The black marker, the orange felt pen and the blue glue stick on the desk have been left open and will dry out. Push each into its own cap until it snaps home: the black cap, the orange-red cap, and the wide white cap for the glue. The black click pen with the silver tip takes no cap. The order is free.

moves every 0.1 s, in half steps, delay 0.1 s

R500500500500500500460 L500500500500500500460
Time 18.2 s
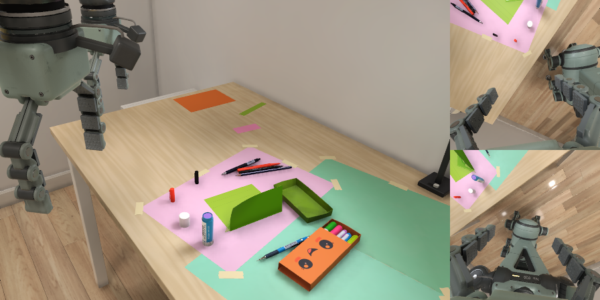C531 R452563343500600500485500401116e404518274 L437579438500600500485500401116e356538457

R502504501502496497460 L507508495500504500460
R505510503503490490460 L519522490500512500460
R510518506503482486460 L532536484500518500500
R513522510505476480460 L541544477500524500460
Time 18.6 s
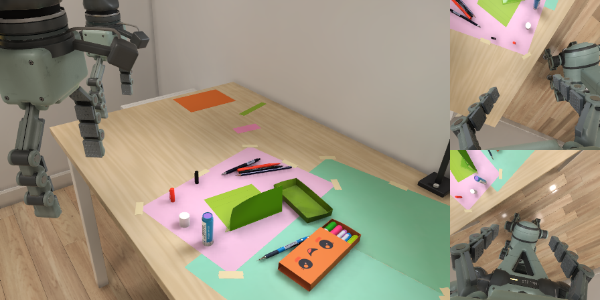C531 R453565343506600502493503400093e404518272 L441584436500600500477500403101e361539459

R513526510506474478460 L546550476500528500460
R513526510507472479460 L547552474498528499460
R516526509508472477466e494504467 L546552476498526499467e551508511
R516526509507472476500 L546550476501528498500
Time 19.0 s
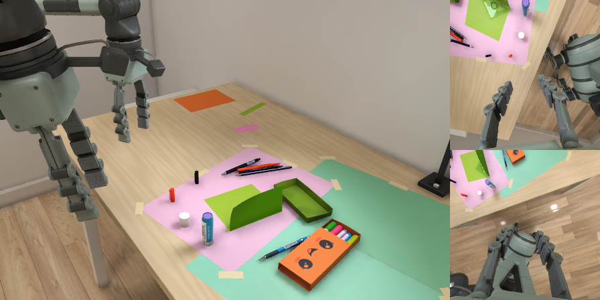C531 R457571346522597510514507401035e402519265 L451595431499600500458500409043e373541462

R513524510507472476500 L547550474501528498500
R513524510507472479500 L549552475498528499500
R513526510507474479500 L548552477498528499500
R513526510506474478500 L546550476499528497500
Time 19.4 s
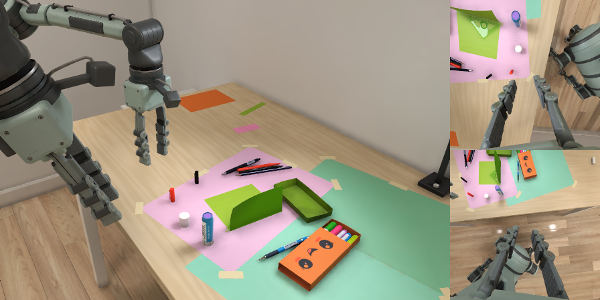C531 R459577348535591521536508407030e403521257 L461606425499600500439500421040e386543463

R513524510507472476500e499514469 L546552476499528497500
R513524510508472477500e500516468 L549554475498526499500
R513526510507472479500e504518468 L545558477498524499500
R514524508506474478500 L539564481501522498500
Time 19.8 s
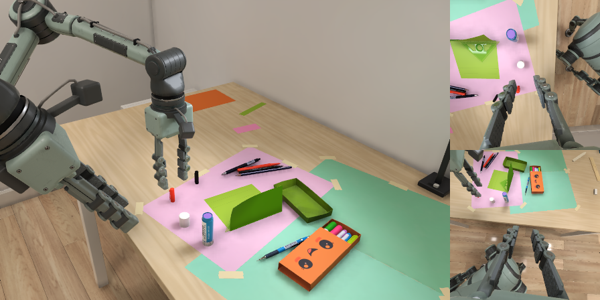C531 R462582350545583534556504417030e403525250 L471618420499600500424499434040e399544461

R509520508505478482500 L526562487501516498500
R506514506504486489500 L510554494e522510498
R502506504501492494500 L503538499e508508502
R500502500 L500518500e501504503
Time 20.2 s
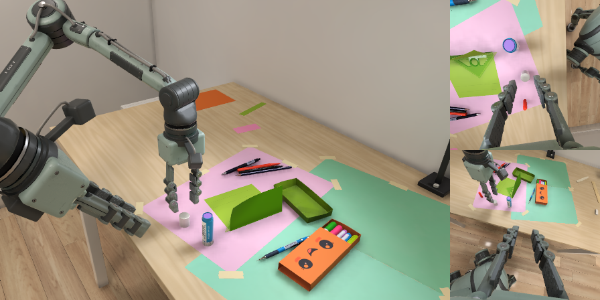C531 R464585351548577542566500425030e404528247 L475630418500600500420500440040e405546460

R500500500 Le499502502
L500500500
hold
hold
L500504500
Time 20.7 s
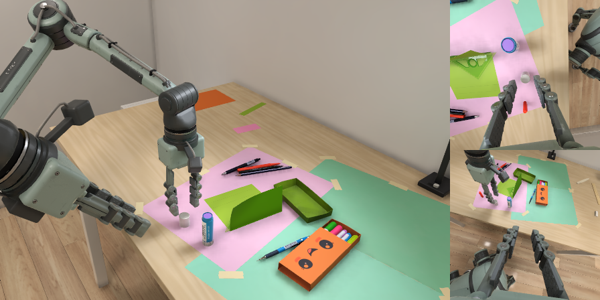C531 R464585351548577542566500425030e404528247 L475631418500600500420500440040e405546461

L499522502
L497542501
L498548499
L498542499
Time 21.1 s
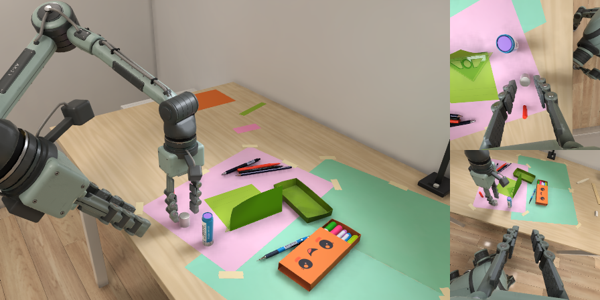C531 R464585351548577542566500425030e404528247 L474638418500600500420500440040e407548461

L500530500
L500518500
L500514500
L500516500
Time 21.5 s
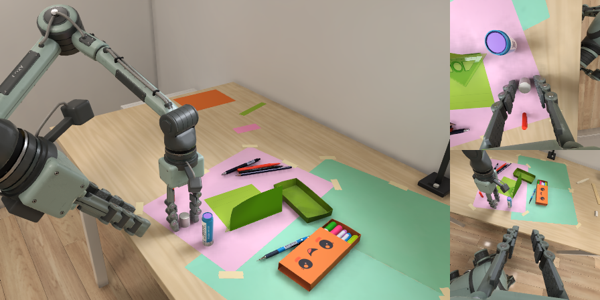C531 R464585351548577542566500425030e404528247 L474642418500600500420500440040e409549461

hold
hold
L501508503e498496499
L500500504500500500490
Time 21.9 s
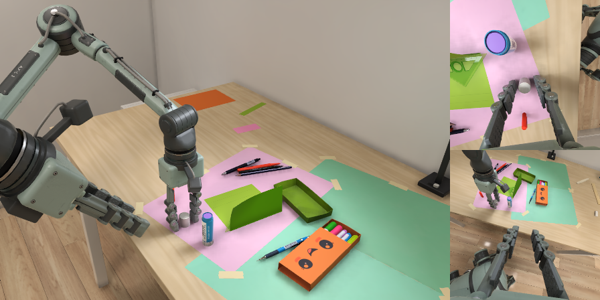C531 R464585351548577542566500425030e404528247 L474642418500600500420500440040e409549461

L500498504500500500490
L499498502500500500460
hold
L500498500
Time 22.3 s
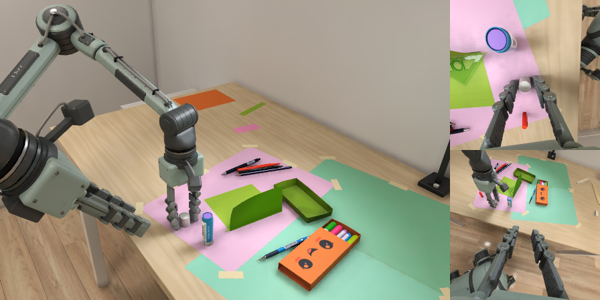C531 R464585351548577542566500425030e404528247 L474642418500600500420500440027e408549461

hold
L500494500
L500468500
L501438498
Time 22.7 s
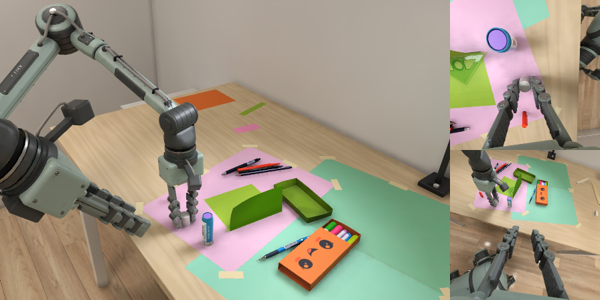C531 R464585351548577542566500425030e404528247 L474639418500600500420500440024e407548461

R500500500 L502418497498500499500
L507414492497496498500
L518430480492488493500
L530454467488480489500e498480487
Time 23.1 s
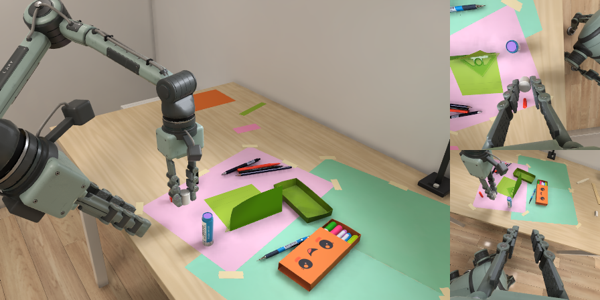C531 R464585351548577542566500425030e404528247 L476622416503600497423500437024e402545461

L536478461485476487500
L536496461486476485500
L531504465487480486500
L523504472490484490500
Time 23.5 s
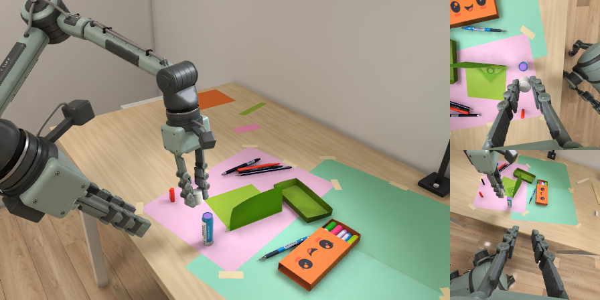C531 R464586351548577542566500425030e404527247 L484619408514598489435501424024e404542459

L513502485492490493500
L506500494
hold
hold
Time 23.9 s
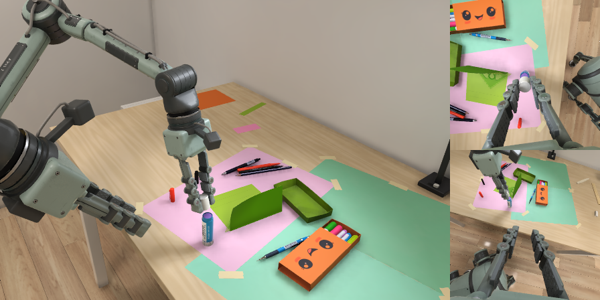C531 R464585351548577542566500425030e404527247 L486619406518597486438500421024e404543459

L500502500
hold
hold
hold
L504510498
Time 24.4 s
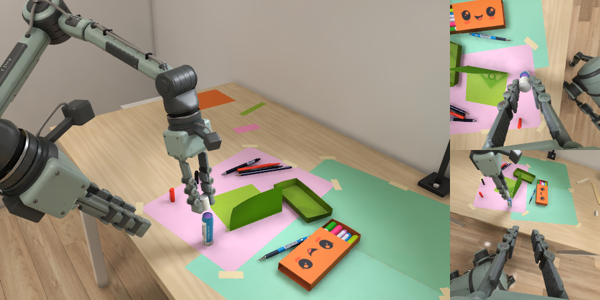C531 R464585351548577542566500425030e404527247 L486620406518597486438500421024e404543459

L505520496
L504516498
L503508499
L504502498
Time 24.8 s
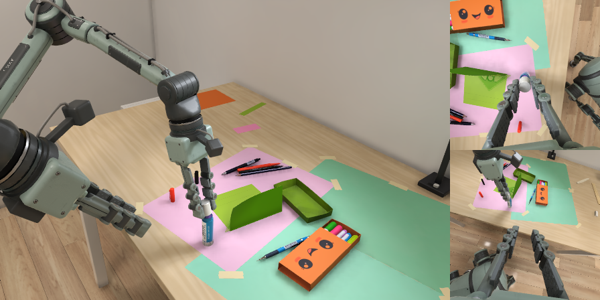C531 R464585351548577542566500425030e404527247 L486623405518597486438500421024e406543458

L506500494
L506500494
L507500495
L506500497501500503500
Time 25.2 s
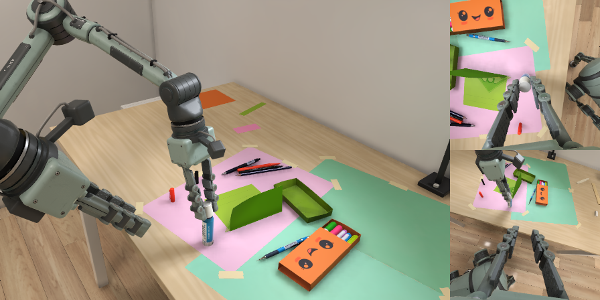C531 R464585351548577542566500425030e404527247 L488623404518597486438500421024e408543457

L504500498504500505500
L501502498507500508500
L501502498508500509500
L503502499508500509500
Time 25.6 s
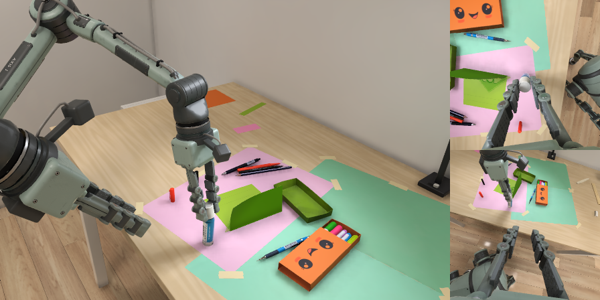C531 R464585351548577542566500425030e404527247 L488623403512599491438500421024e412540453

L501502498508500509500
L501502498507500511500
L500502500507500511500e523500483
L500502500507500508500
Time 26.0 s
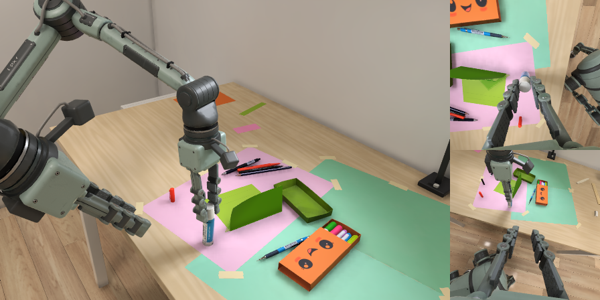C531 R464586351548577542566500425030e404528247 L489623403504600497438500422024e417538448

L499500502507500508500e518506492
hold
hold
hold
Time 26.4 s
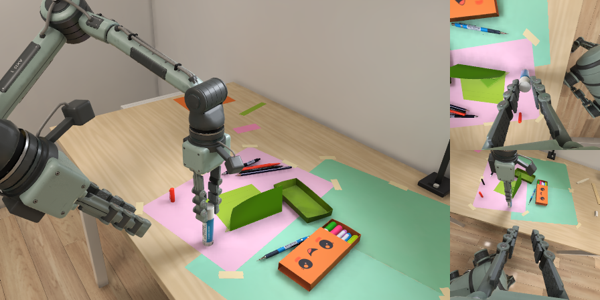C531 R464585351548577542566500425030e404528247 L488623403500600500438500421024e419539447

L497504501e501508505
L496506502500500500510e501512510
Le502510508
L500502500
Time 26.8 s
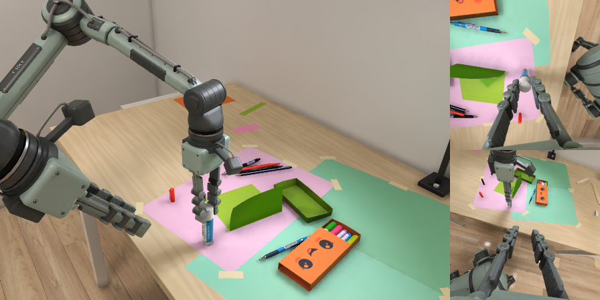C531 R464585351548577542566500425030e404528247 L488624404500600500438500422024e419541449

hold
hold
hold
L500496500
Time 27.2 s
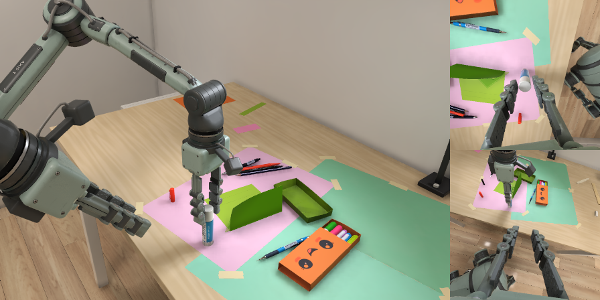C531 R464585351548577542566500425030e404528247 L488624404500600500438500422034e419541449

L500486500
L500474500
L500468500
L500470500
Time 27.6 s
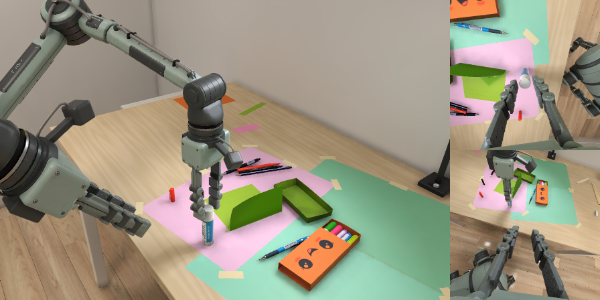C531 R464585351548577542566500425030e404528247 L488620404500600500438500421034e418540449

L500484500
hold
L500500500
L500500500500500500466
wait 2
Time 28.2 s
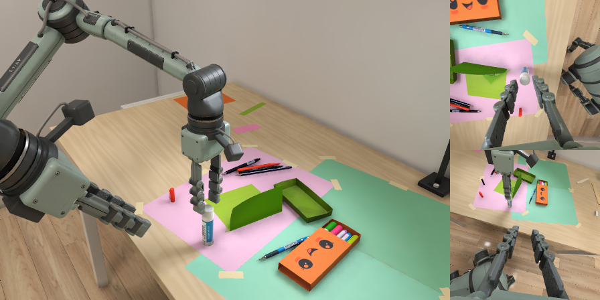C531 R464585351548577542566500425030e404528247 L488617404500600500438500421034e417539449

hold
hold
hold
hold
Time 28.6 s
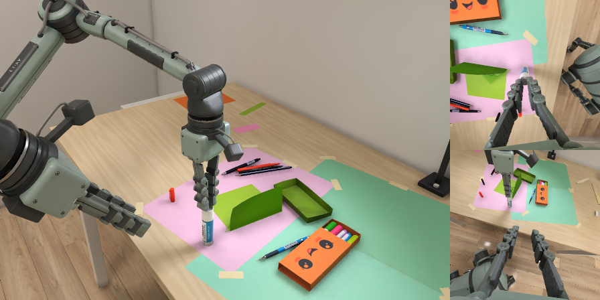C531 R464585351548577542566500425030e404528247 L488617404500600500438500421000e417539449

hold
L500504500
L500512500
L499518502
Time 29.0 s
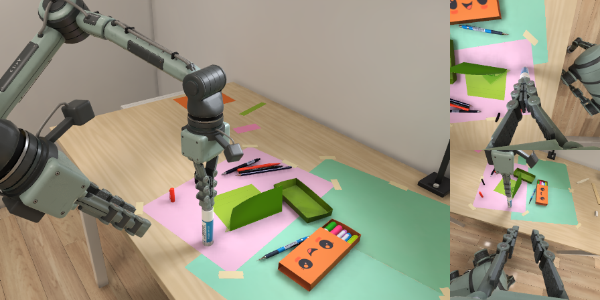C531 R464585351548577542566500425030e404528247 L488619404500600500438500421000e418540449

L501520503
L499524502
L498530503
L499536506
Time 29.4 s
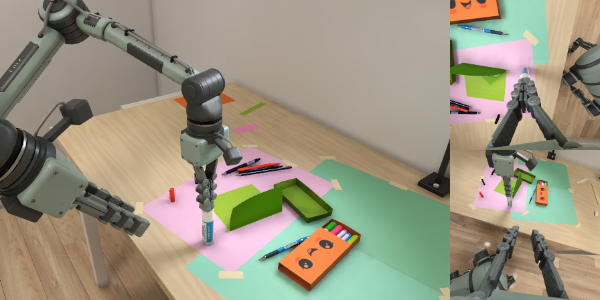C531 R464585351548577542566500425030e404527247 L488619404501600500438501422000e418540449

L499544506
R504502500500500500500 L497546505
hold
L499548506
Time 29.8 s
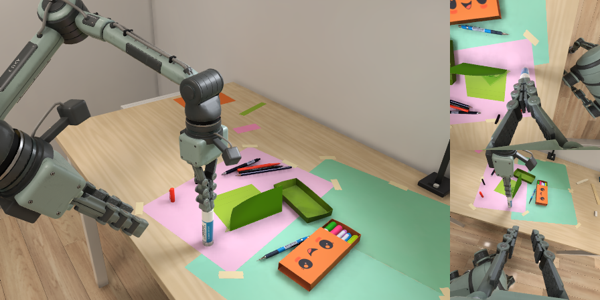C531 R463585351549577542566500425030e404528247 L488620404502600500438501422000e418540449

hold
R507502504
R507508511503496499500 L500540504
R507516525509492496500 L500526504
R507524536516488493500 L499510502
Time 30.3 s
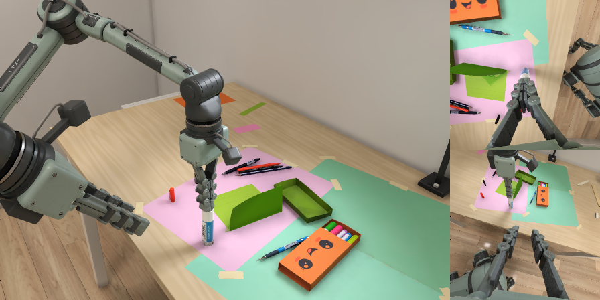C531 R464587353549574546568501427030e405529246 L488619404501600500438501422000e418540449

R505528549522482490500 L500496500
R502530554526478487500e520510505 L497480505502498501522
R501532556527478485500e523508513 L491466516500494500500
R495532557527478485500e550538505 L479474529500486500500
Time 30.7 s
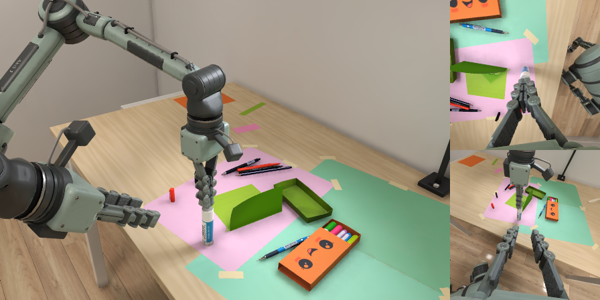C531 R465593365547560565578506438030e410531248 L487615405500600500440500420000e416539450

R495536557526478487500e585592484 L471500543500480500500
R498534556527478485500 L468516553502478501500
R501532556527478485500 L464518555501478503500
R500532557527478485500 L464518555499478502500
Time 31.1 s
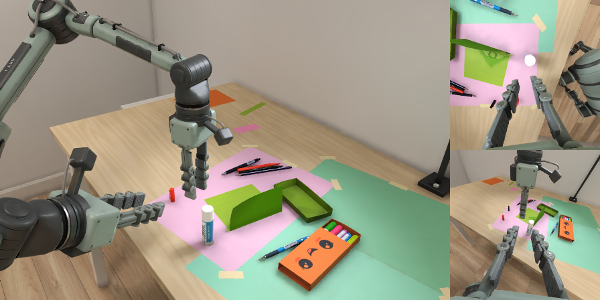C531 R464600377539541582588508454030e429555245 L480617416500600500453500412028e406543458

R500532557527478485500 L464518555500476500500e452524535
R501534556529478486500e550676513 L464518555502476501500
R500534553529478486500e536682518 L463518557502478501500
R500534553527480485500e518668529 L464520555502478501500
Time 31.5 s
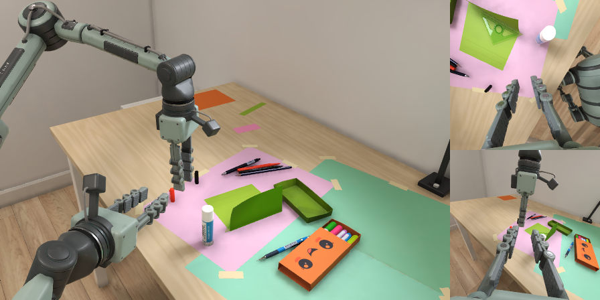C531 R464607390527520594595506471030e440590247 L472621428501600499469500405028e395550466

R500532553527480485500e506644538 L465518554502478501500
R500526544523482488500e498612536 L470512545502480501500
R501520531517488491500e498568529 L477512533501486503500
R501510519510494494500e498538520 L485506522501492503500
